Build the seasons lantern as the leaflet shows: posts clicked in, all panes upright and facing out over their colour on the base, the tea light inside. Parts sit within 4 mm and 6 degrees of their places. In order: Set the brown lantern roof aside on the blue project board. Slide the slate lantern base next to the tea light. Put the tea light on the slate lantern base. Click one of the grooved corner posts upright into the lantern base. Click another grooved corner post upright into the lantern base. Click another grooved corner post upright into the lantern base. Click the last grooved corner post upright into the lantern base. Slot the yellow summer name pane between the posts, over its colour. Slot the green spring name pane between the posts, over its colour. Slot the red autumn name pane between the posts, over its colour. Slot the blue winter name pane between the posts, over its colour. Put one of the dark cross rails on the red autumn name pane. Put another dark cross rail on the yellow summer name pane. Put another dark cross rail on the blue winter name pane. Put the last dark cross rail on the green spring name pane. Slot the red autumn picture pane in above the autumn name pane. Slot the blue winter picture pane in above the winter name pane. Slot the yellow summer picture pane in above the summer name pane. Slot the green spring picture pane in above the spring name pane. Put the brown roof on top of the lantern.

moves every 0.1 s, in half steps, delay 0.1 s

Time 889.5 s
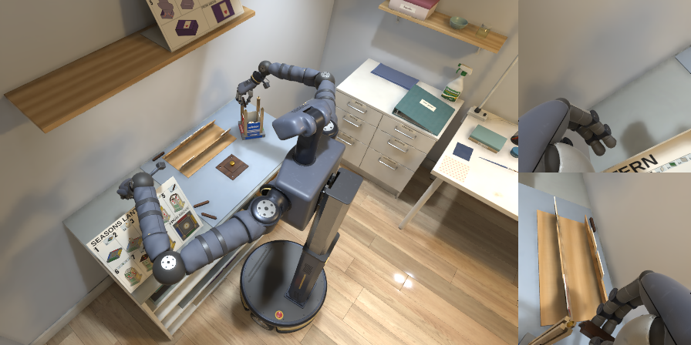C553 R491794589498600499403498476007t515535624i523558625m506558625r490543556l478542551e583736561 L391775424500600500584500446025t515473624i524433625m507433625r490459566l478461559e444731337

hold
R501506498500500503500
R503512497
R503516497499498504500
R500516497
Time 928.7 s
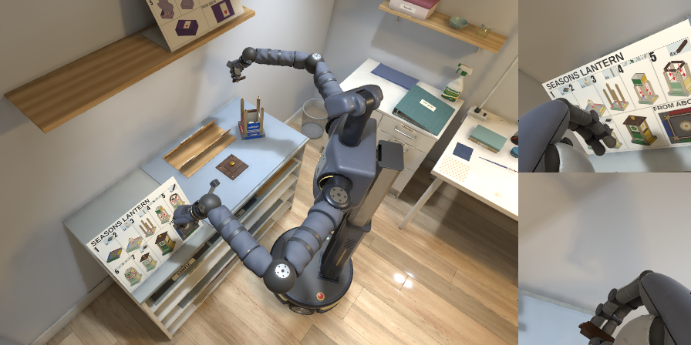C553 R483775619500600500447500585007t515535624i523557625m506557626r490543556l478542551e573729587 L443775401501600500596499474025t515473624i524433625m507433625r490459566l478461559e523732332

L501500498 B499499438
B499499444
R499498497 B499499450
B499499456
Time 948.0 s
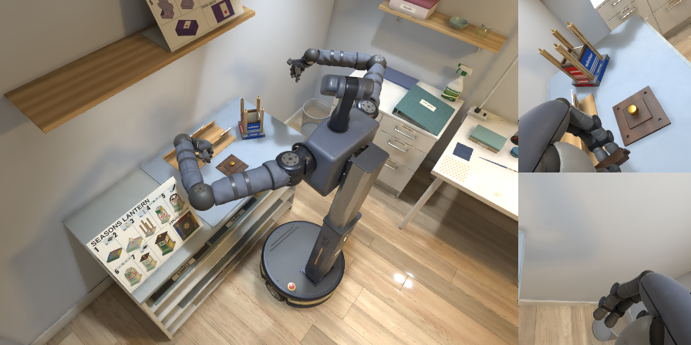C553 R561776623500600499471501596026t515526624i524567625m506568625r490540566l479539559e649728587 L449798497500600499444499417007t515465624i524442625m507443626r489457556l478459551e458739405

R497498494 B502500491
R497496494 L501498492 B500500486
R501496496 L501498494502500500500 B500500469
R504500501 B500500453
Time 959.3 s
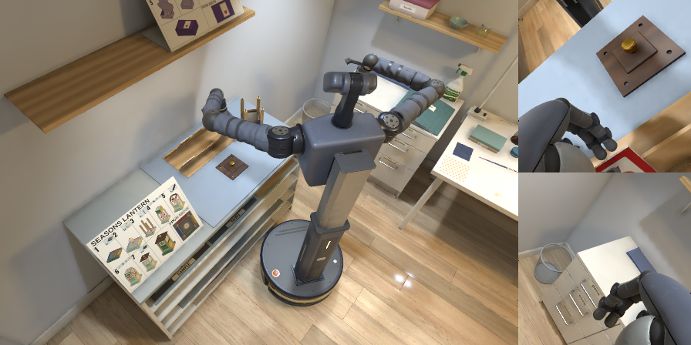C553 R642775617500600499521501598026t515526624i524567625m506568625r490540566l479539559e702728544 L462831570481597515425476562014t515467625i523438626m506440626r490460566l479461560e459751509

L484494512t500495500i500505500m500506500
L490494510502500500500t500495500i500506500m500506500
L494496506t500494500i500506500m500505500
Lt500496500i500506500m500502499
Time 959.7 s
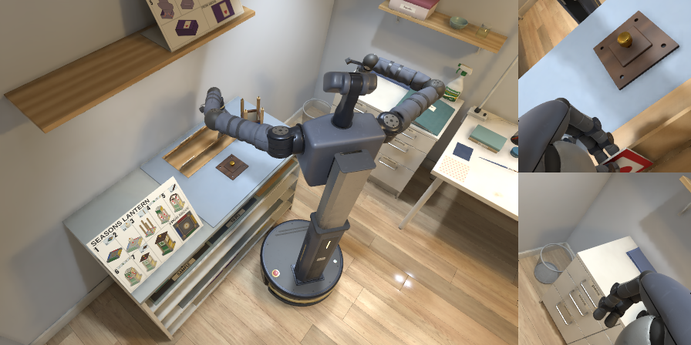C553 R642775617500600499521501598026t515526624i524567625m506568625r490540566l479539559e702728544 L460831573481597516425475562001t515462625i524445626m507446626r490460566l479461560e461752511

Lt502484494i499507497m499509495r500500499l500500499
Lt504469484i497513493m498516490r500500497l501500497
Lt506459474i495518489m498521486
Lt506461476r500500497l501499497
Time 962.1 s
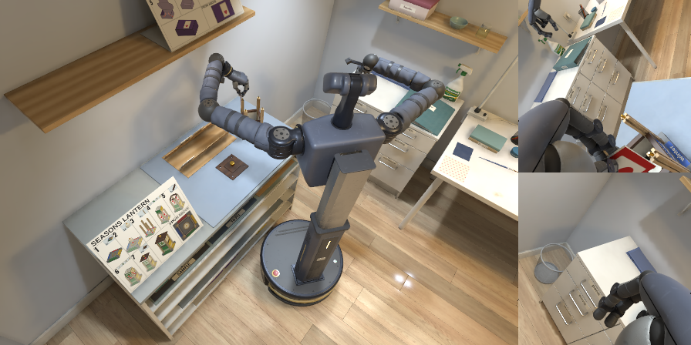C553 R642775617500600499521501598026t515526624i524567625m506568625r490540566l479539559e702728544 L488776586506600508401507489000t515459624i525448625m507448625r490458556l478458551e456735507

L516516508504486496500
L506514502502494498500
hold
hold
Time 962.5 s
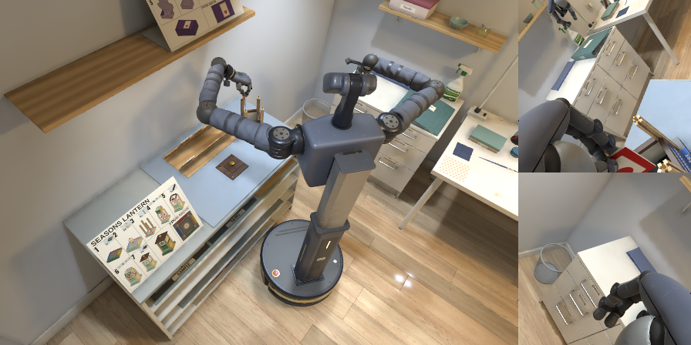C553 R642775618500600499521501598026t515526624i524567625m506568625r490540566l479539559e702728544 L491778588508599510403510479000t515459624i525448625m507448625r490458556l478458551e455736504

hold
L500506500
L500510500500500502500
L502512500500498504500
L502512500
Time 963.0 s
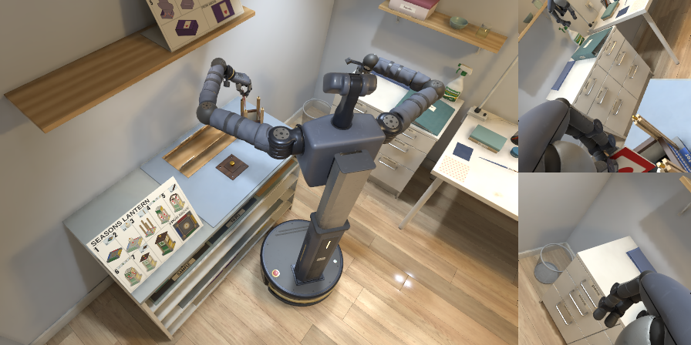C553 R642775617500600499521501598026t515526624i524567625m506568625r490540566l479539559e702728544 L491779588508599510403510479000t515459624i525448625m507448625r490458556l478458551e455736504

L500514500
L500514500
L502510498
L500504496498500500500
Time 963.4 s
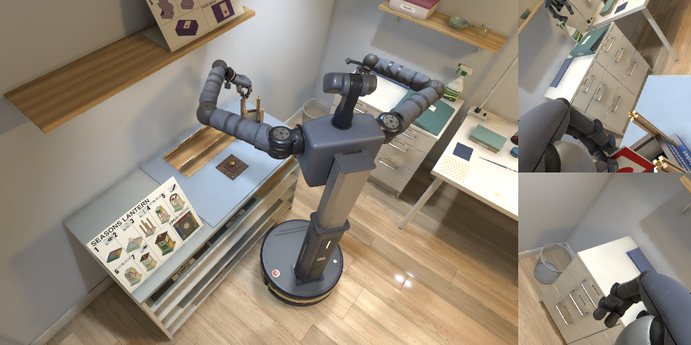C553 R642775617500600499521501598026t515526624i524567625m506568625r490540566l479539559e702728544 L491782588507599510403509479000t515459624i525448625m507448625r490458556l478458551e455737504

L498504502492500500500
L498506510486500498500
L500504510
L500502504496500498500
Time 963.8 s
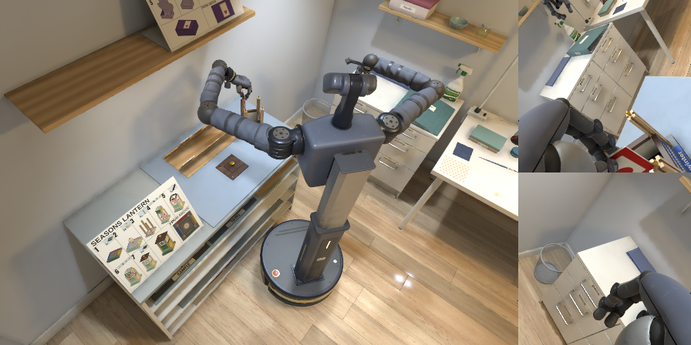C553 R642775617500600499521501598026t515526624i524567625m506568625r490540566l479539559e702728544 L491783588507600505403508478000t515459624i525448625m507448625r490458556l478458551e456738507

L500500500
hold
L500500498t506464479i494519490m497520488r500499499
L500506500t505471485i495515493m498516491
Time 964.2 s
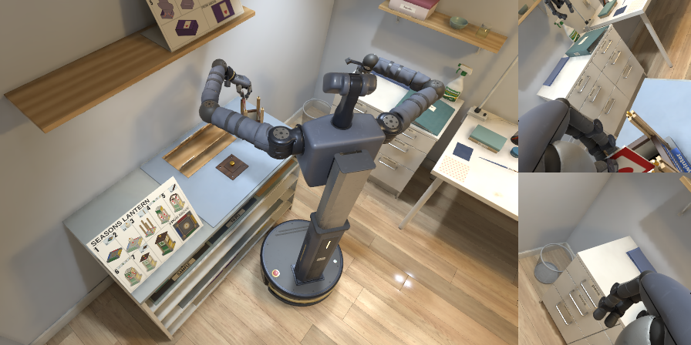C553 R642775617500600499521501598026t515526624i524567625m506568625r490540566l479539559e702728544 L491783589508600503403509478000t515459624i525448625m507448625r490458556l478458551e457738508

L500516502t504475489i496513494m498514493
L500530502t504479491i498511495m499513494
L498540500t504482493i500510496m499512494e502512504
L498548500t503483493i498509496m497510494e502514504
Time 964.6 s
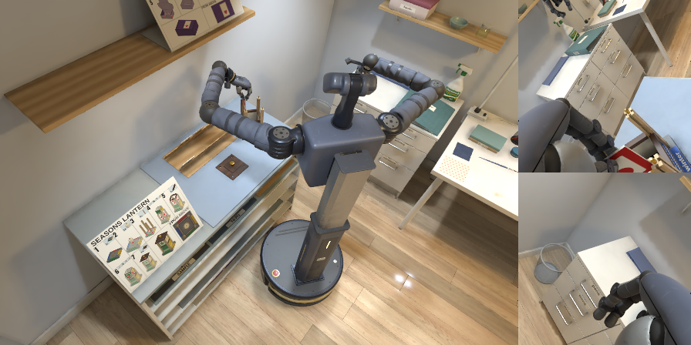C553 R642775618500600499521501598026t515526624i524567625m506568625r490540566l479539559e702728544 L491787589508600503403509478000t515459624i523447625m508448626r490457556l478458551e457739508

L500554500t502483494i498508497m497510495e502516502
L502554498t502484494
L500544500t502485494i498507497m499509495
L500532500
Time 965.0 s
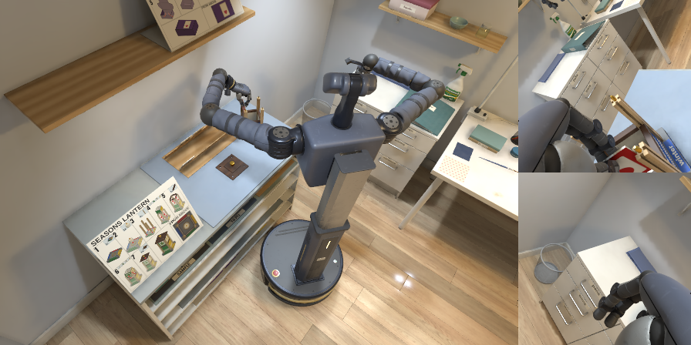C553 R642775617500600499521501598026t515526624i524567625m506568625r490540566l479539559e702728544 L491796589508600503403509478000t515460625i524447625m507448626r490457556l478458551e458743508

L500518500t502486495m498509496
Li498506498
hold
hold
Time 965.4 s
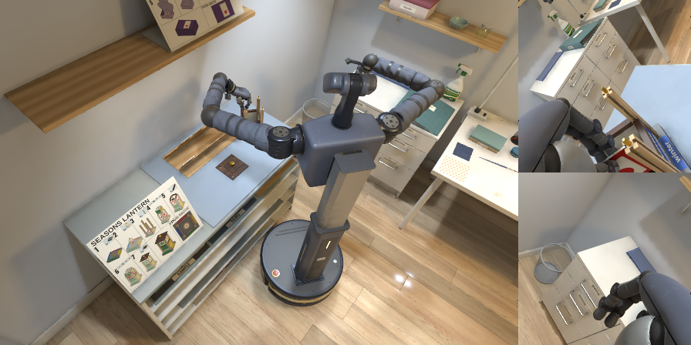C553 R642775617500600499521501598026t515526624i524567625m506568625r490540566l479539559e702728544 L491802589508600503403509478000t515460624i523447625m507448626r490457556l478458551e458745509

Lt501493498i500503499m499504498
L498498498t500499500i501500500m500500499
Lt500501500i500498500m500498500
L500496500t500502500i500497500m500497500
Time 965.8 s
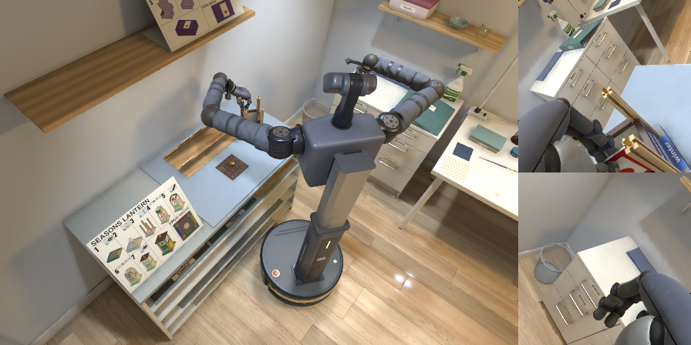C553 R642775618500600499521501598026t515526624i524567625m506568625r490540566l479539559e702728544 L491802589508600503403509478000t515461625i524447626m507447626r490457556l478458551e458745509

L500488500t500504500i500496500m500497500
L500480500t500508500i500493500m500491500r500501502l500501501
L496466498500502502500t500512500i500488500m500486499r500502506l501503503
L488454496498506504500m500489499r500501504l501502505
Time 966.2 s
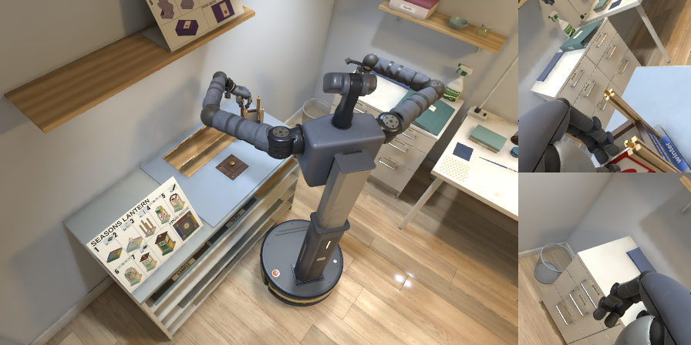C553 R642775618500600499521501598026t515526624i524567625m506568625r490540566l479539559e702728544 L490801589508600503403509478006t515464625i524443626m507444626r490457556l478458551e458744508

L468458488498514510500
L446474483498524514500r500501505l500500502
L424504475498534520500i500499500l500499503e506484514
L410532471498540526500r500501504e506488510
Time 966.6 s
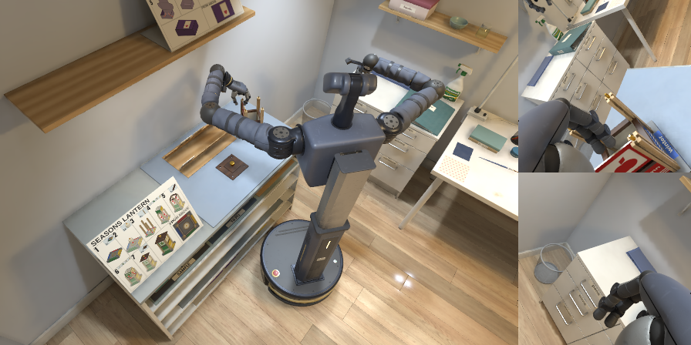C553 R642775617500600499521501598026t515526624i524567625m506568625r490540566l479539559e702728544 L485792587503600502401503485028t515475625i523432625m507431625r490459561l478461555e458741509

L402552467498542528500r500500502l500500502
L402560465500542528500
L406562465504542526500l501500501
L406568465506542526500l501500501
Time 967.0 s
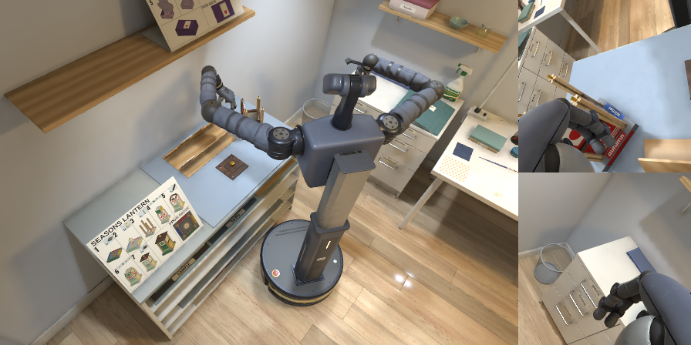C553 R642775618500600500521501598026t515526624i524567625m506568625r490540566l479539559e702729544 L465800581486599503402485514029t515475625i523432626m507431625r490460566l478460558e459740510

L404566465508542526500e490510482
L406566465510542524500l500501501e488510476
L412560467512538522500e484514474
L424556471510532518500e488518474
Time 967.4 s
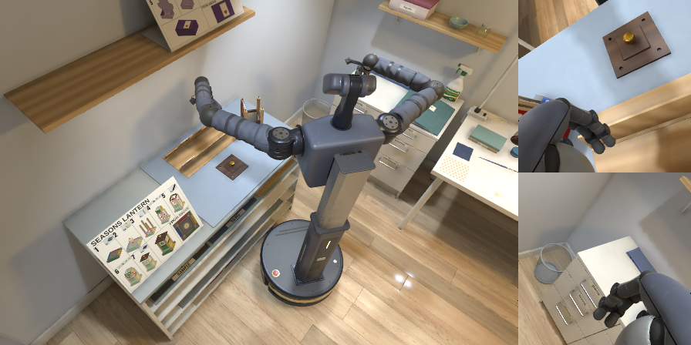C553 R642775617500600499521501598026t515526624i524567625m506568625r490540566l479539559e702729544 L444814574470594515415467541029t515475625i523432626m507431625r490460566l479460559e457744507

L446542479508524514500e492512478
L466526488506516508500
L486512496
hold
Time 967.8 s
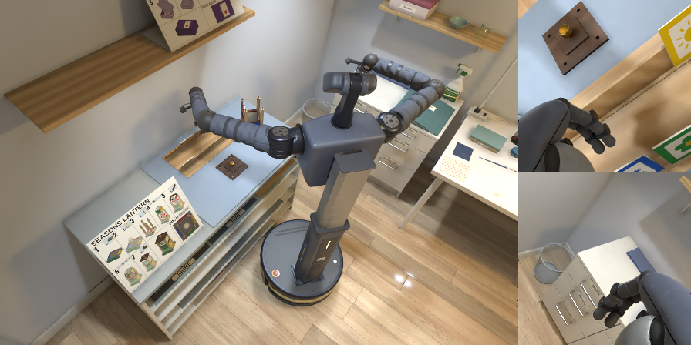C553 R642775617500600499521501598026t515526624i524567625m506568625r490540566l479539559e702728544 L429824569464589529431454556029t515475625i523432626m507431625r490460566l478461560e455746502

L502498500500500502500
hold
hold
L496508502t500494500i500505500m500504500
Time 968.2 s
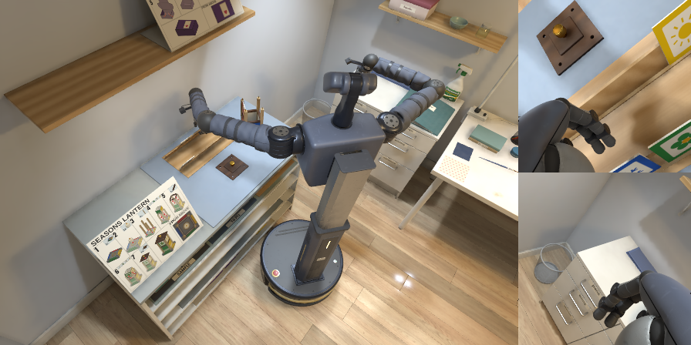C553 R642775618500600499521501598026t515526624i524567625m506568625r490540566l479539559e702728544 L429825569464588530432453557029t515475625i523432626m507431625r490460566l478461560e455746502

L492516506t500493500m500505500
L490528508t500494500i500506500m500505500
L488532510t500494500i500506500m500505500
L488528508t500494500i500506500m500505500
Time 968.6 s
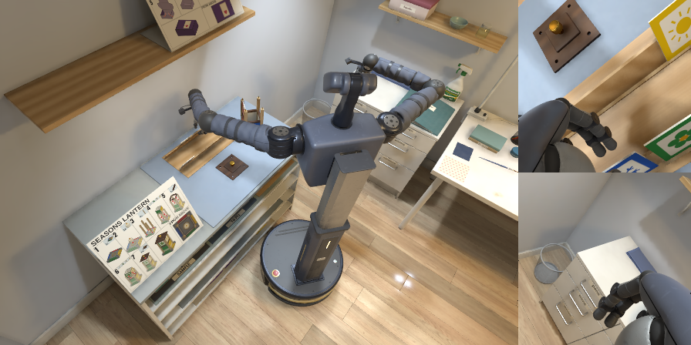C553 R642775617500600499521501598026t515526624i524567625m506568625r490540566l479539559e702728544 L427828570464588530432453556018t515469625i524437626m507436625r490460566l478461560e456748504

L492518506502498500500t500494500i500506500m500505500
L496510502t500494500i500506500m500505500
Lt500494500i500506500m500506500
Lt500495500i500506500m500506500
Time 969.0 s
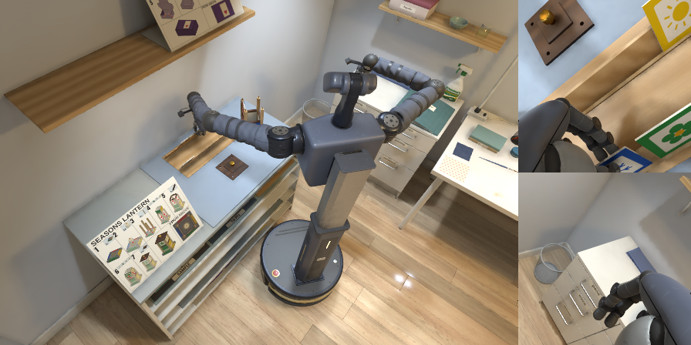C553 R642775618500600499521501598026t515526624i524567625m506568625r490540566l479539559e702728544 L425833571464588530432453556004t515462625i524444626m507442626r490460566l478461560e459752508

Lt500498499i500502499m500506499
Lt502483493i498509496m499506496r500500499l501500499
Lt504467483i496515492m498512492r500500497l501500497
Lt506457473i494521489m498517488
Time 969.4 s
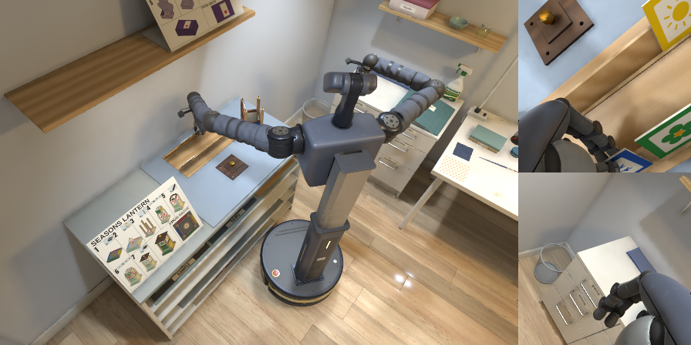C553 R642775617500600499521501598026t515526624i524567625m506568625r490540566l479539559e702728544 L425833571463588530432453555000t515461625i524447626m507447625r490460566l479461560e459752508

Lt506459475r500500497l501500497
Lm499518489r500500497l501499497
hold
L502498500r500500497l500500498
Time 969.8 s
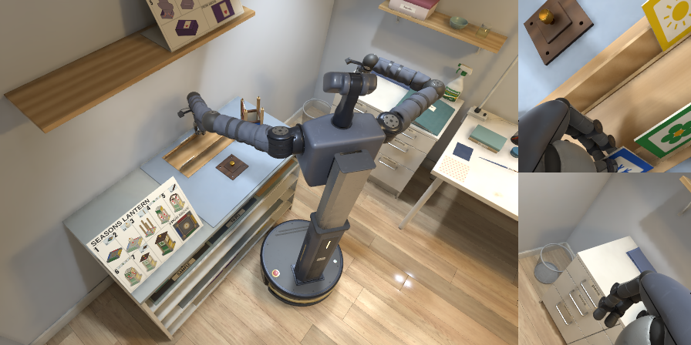C553 R642775617500600499521501598026t515526624i524567625m506568625r490540566l479539559e702728544 L425833571463588530432453555000t514458624i524448625m505447625r490460562l479461556e459752508

L502492498l500500498
L504482496r500499497l500500498
L506464494
L508446494l500499499
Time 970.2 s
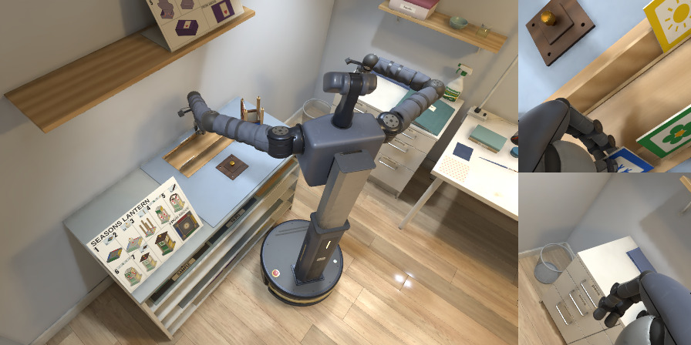C553 R642775618500600499521501598026t515526624i524567625m506568625r490540566l479539559e702728544 L426832571463588530432453555000t515458624i524448625m507446625r490460559l479460553e458751506

L508428498498498500500
L512416502498492498500i494522489r500499499l500499499e490458484
L526416506498478494500e492460492
L540424508496464492500
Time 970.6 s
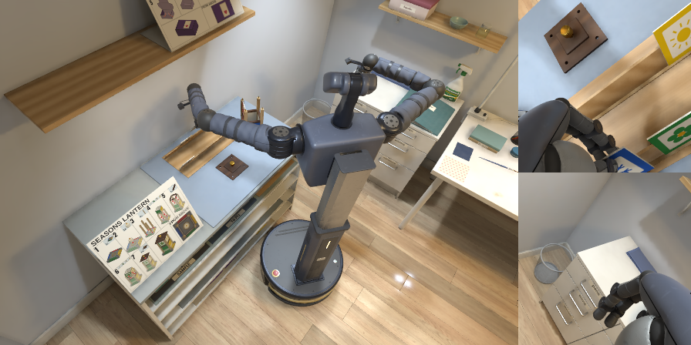C553 R642775617500600499521501598026t515526624i524567625m506568625r490540566l479539559e702728544 L427819570463588529431453555000t515458624i524448625m507446625r490459557l478459552e454744502

L554438511494452490500t507460476r499499499l500499499
L566448517496442488500
L572454519498438486500
L570454515498436484500e496484492
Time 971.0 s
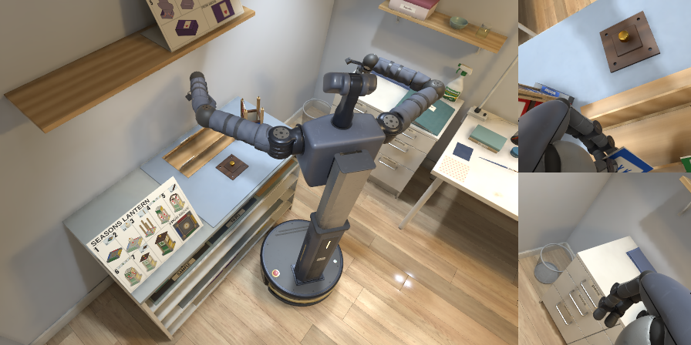C553 R642775617500600499521501598026t515526624i524567625m506568625r490540566l479539559e702728544 L439803573462592514413460529000t514458624i523448626m506447625r490458556l478458551e454738502

L570454515502436484500e494482484
Re498498500 L570454515504436484500e490484478
L570456513504436486500
L568456513506436486500
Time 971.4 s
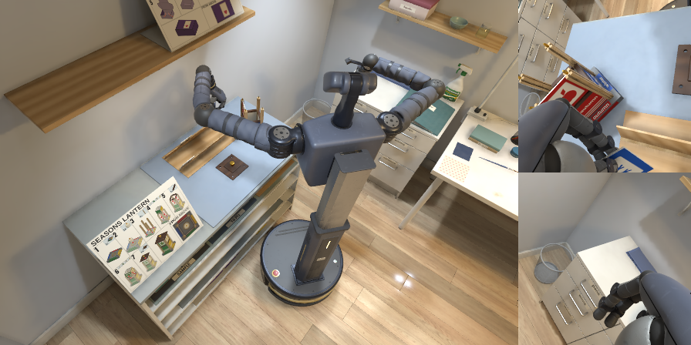C553 R642775617500600499521501598026t515526624i524567625m506568625r490540566l479539559e701728544 L454793575470595498406470485000t514458624i523447626m506447625r490458556l478458551e453735499

L570458513508436486500
L570460511508434486500
L570460511510434488500
L570460513512436490500e492484470
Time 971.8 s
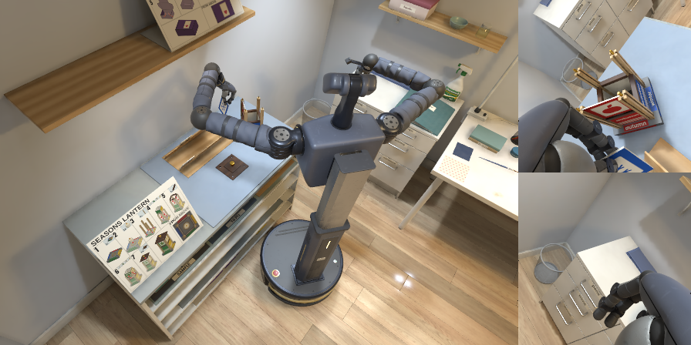C553 R642775618500600499521501598026t515526624i524567625m506568625r490540566l479539559e701728544 L468786578480598492418479447000t514458624i523447626m506447625r490458556l478458551e450733493

Re500506500 L570460513514436492500e494478478
L572462511514436492500
L572466509514434494500
L572472511514434496500
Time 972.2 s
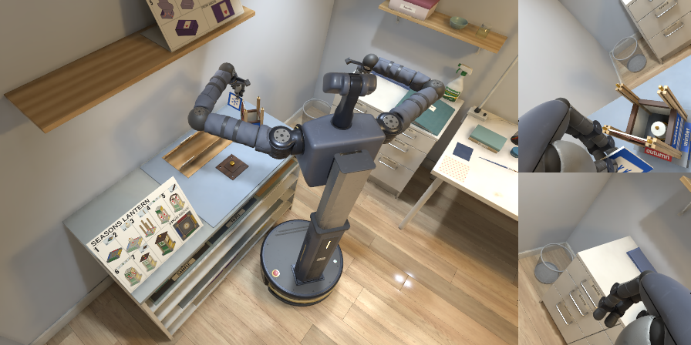C553 R642775617500600499521501598026t515526624i524567625m506568625r490540566l479539559e702728544 L485776581491600495455492411000t514458624i523447626m506447625r490458556l478458551e449729488

L574484511514436498500
L572496511514436500500
L562512511512442500500
L550524509512454500500e529490560
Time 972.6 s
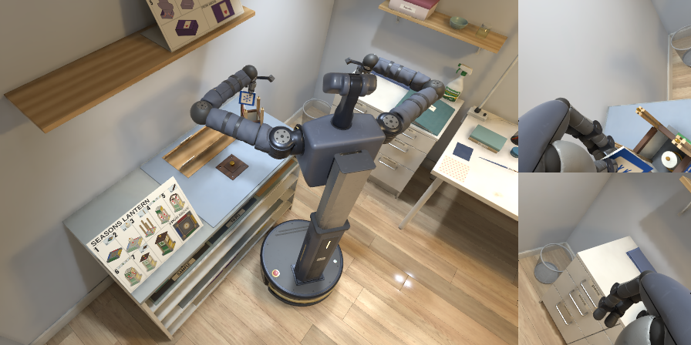C553 R642775617500600499521501598026t515526624i524567625m506568625r490540566l479539559e702728544 L500772583493600502500502400000t514458624i523447626m506447625r490458556l478458551e452726495

L534528506508470500500
L518522502504484502500
L506514500500492500500
hold
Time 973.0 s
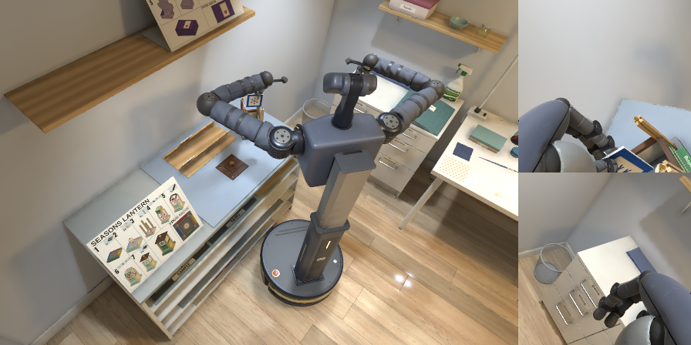C553 R642775618500600499521501598026t515526624i524567625m506568625r490540566l479539559e702729544 L508777585491599506524508403000t514458624i523447626m506447625r490458556l478458551e456725505

hold
hold
L498504498
L498510498502500500500
L498512498
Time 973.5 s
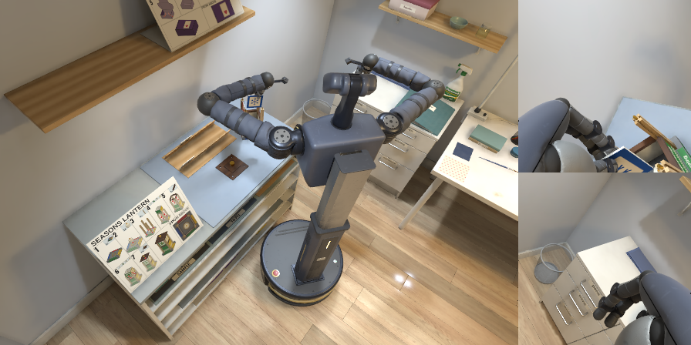C553 R642775618500600499521501598026t515526624i524567625m506568625r490540566l479539559e702729544 L508778585492599506526508404000t514458624i523447626m506447625r490458556l478458551e457725505

L500512498
L500514500500498498500
L502514500
L502510502
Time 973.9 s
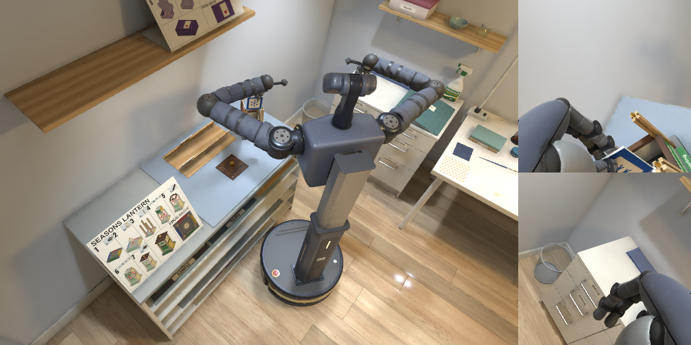C553 R642775617500600499521501598026t515526624i524567625m506568625r490540566l479539559e702729544 L508781585492599507526509404000t514458624i523447626m506447625r490458556l478458551e456727505

L504506500
L496506498502500494500
L490506496504500486500
hold
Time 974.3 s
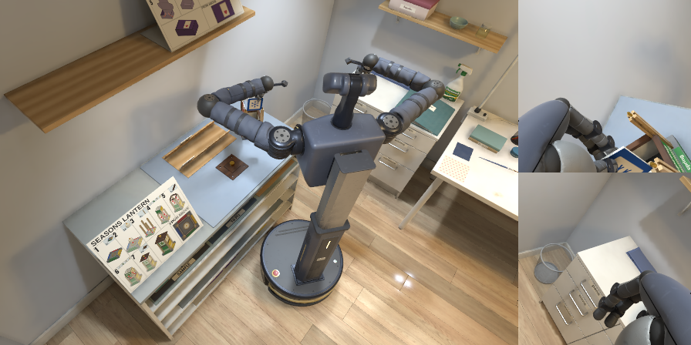C553 R642775618500600499521501598026t515526624i524567625m506568625r490540566l479539559e702729544 L509783585494600507527509404000t514458624i523447626m506447625r490458556l478458551e456728505

L496500498502500496500
hold
hold
Lt507461476i494523487r500499500
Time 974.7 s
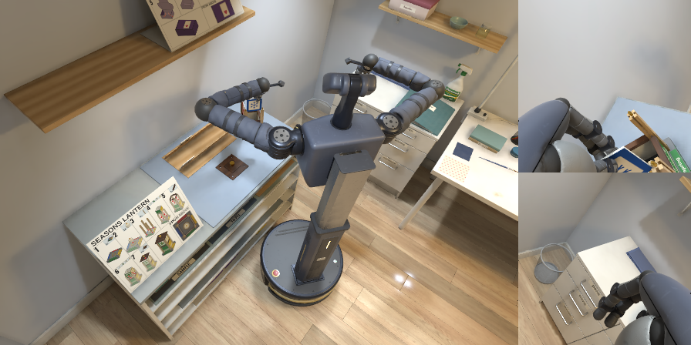C553 R642775617500600499521501598026t515526624i524567625m506568625r490540566l479539559e702729544 L507783584499600509527509404000t514458624i523447626m506447625r490458556l478458551e454729502

L498500500t507463479i495521489m498516491
L498506498t505470485i496517492m499513493
L498514498t504475489i496514494m498510495
L500530500t504478491i497513495m497509496
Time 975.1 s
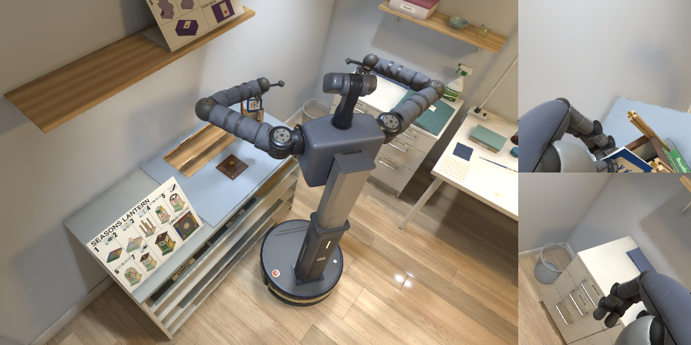C553 R642775617500600499521501598026t515526624i524567625m506568625r490540566l479539559e702729544 L507784585499600509527509404000t515458624i523448625m509447625r490457556l478458551e454730502

L500542500t504481492i499512495m497507496
L500550500t504482493i498511495m499507496
L500554498t504484494i498510496e500518504
L500552498m500506497e500516504
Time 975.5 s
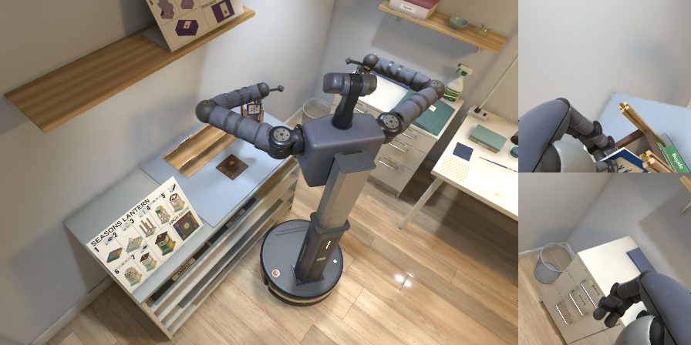C553 R642775618500600499521501598026t515526624i524567625m506568625r490540566l479539559e702729544 L507792585499600509527509404000t514459624i524448626m506446625r490457556l478458551e454733503

L500546500t503485494i499509496e500516504
L500532500t503486495m500505498
L500516500
L500508498
